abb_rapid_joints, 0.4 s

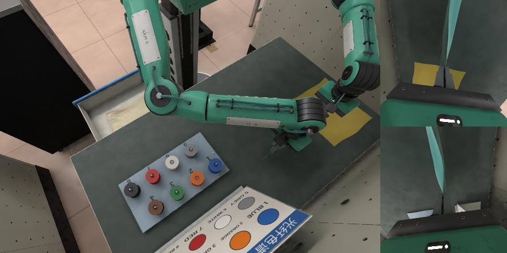R joints 63 21 -66 74 62 -95 -43, 688 -115 962, 1 1 -100, 100 0 1, 2. L joints 70 21 -77 73 70 -90 -39, 687 100 962, 1 0 -100, -100 0 -1, 2. Torso joints 747. Base. Camera 717 -482 1610, -36 22 -91, 56 83 -2
T_ROB_R: MoveAbsJ [63.5,20.5,-65.5,74.4,61.6,-95.2,-43.3], vmax, fine, tool0;
T_ROB_R: g_MoveTo 2.3;
T_ROB_L: MoveAbsJ [70.0,20.7,-76.8,73.4,69.8,-89.7,-39.5], vmax, fine, tool0;
T_ROB_L: g_MoveTo 2.4;
Set_torso [746.5];
Set_base [0.0,0.0,0.0];

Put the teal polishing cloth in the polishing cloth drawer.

T_ROB_R: MoveAbsJ [60.9,25.0,-64.8,86.4,62.2,-98.3,-36.9], vmax, fine, tool0;
T_ROB_R: g_MoveTo 3.1;
T_ROB_L: MoveAbsJ [69.2,24.8,-77.6,85.1,70.5,-91.5,-31.9], vmax, fine, tool0;
T_ROB_L: g_MoveTo 3.1;
Set_torso [745.7];
Set_base [0.1,0.1,0.0];
